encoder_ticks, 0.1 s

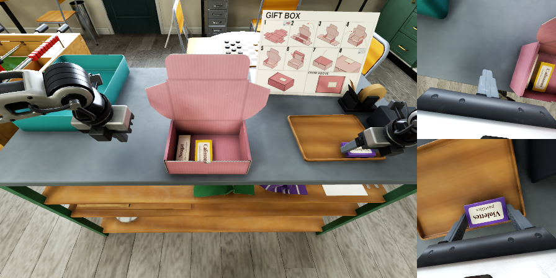R joints 52 75 -76 85 -102 50 12, 455 -482 864, 30 -1 -95, -1 -100 1, 84. L joints 80 59 -93 118 -114 75 63, 431 233 955, 26 0 -97, 0 -100 0, 0. Torso joints 479. Base. Head 0 52. Camera 116 0 1346, 62 0 -78, 0 -100 0
2641,2903,1187,3010,888,2614,2189,84,2953,2723,987,3392,749,2897,2762,0,479,0,0,2048,2048,2636

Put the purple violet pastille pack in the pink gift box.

2663,2926,1205,3039,896,2653,2189,74,2953,2722,987,3391,749,2898,2762,0,479,0,0,2048,2048,2635
